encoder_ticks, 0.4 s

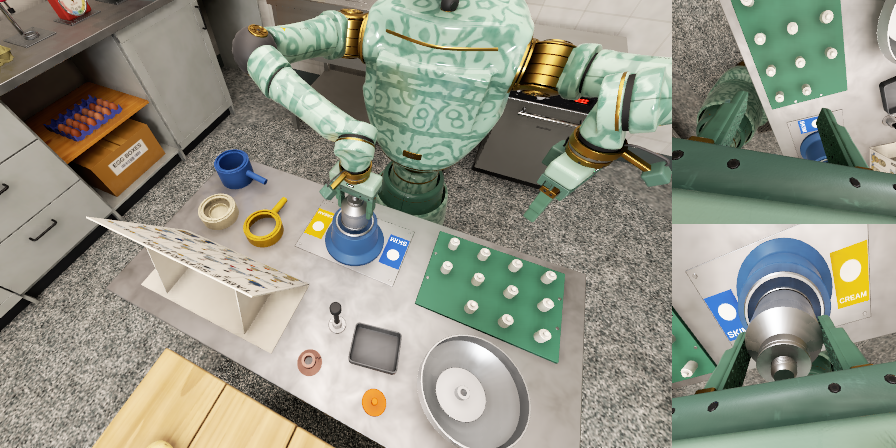R joints 117 21 -111 104 127 -85 108, 464 -62 148, -1 1 -100, -10 -99 -1, 69. L joints 137 64 -106 117 -110 120 -109, 421 301 297, 0 0 -100, 87 -50 0, 73. Torso joints 260. Base. Camera 900 115 758, -50 -27 -82, -42 90 -4
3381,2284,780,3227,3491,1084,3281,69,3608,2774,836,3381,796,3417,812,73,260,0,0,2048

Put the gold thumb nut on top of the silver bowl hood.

3387,2284,782,3228,3499,1080,3283,90,3612,2781,834,3384,793,3421,807,73,260,0,0,2048
